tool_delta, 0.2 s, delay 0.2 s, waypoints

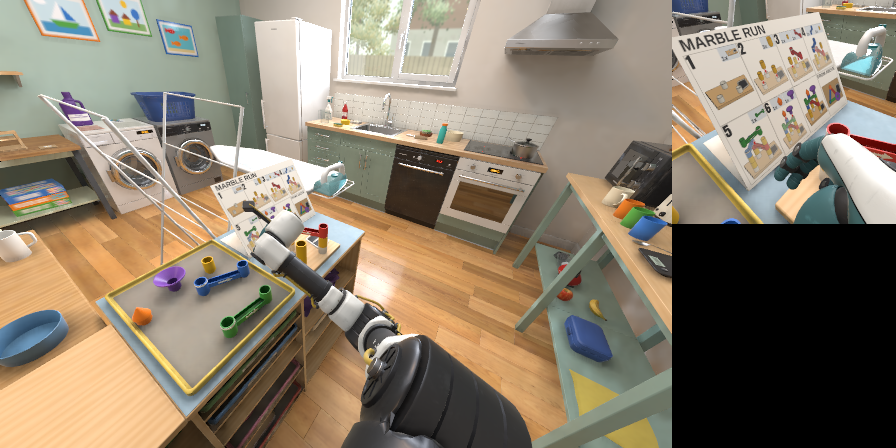R -217 466 568, -59 80 8, 13 0 99, 48, tips 15 15 124, 24 78 126, 6 78 125, -10 40 66, -21 39 60. Base. Head -57 31. Camera 1419, 3 56 83, 100 -6 0

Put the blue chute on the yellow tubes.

R508467524472513534500t500500500m500501500r500500500l500500500 B500499500 E502500
